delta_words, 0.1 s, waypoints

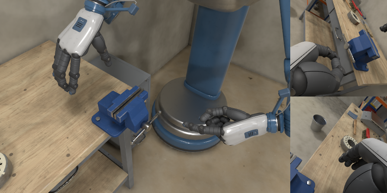R -174 493 562, 0 100 0, -62 0 -78, 136, tips 21 -15 175, 30 148 177, 6 149 178, -18 150 173, -40 147 146. L 213 614 516, -58 24 77, 71 -31 63, 0, tips 47 -110 134, 41 -156 172, 8 -57 91, -14 -54 83, -31 -53 77. Camera 680, 0 73 69, 100 -1 0

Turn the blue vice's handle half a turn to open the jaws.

R right 0 tipaway 0 L left 39 down 30 away 8 tipaway 16 ccw 1 tipleft 11t500500500i500500500m500500500r500500500l500500500
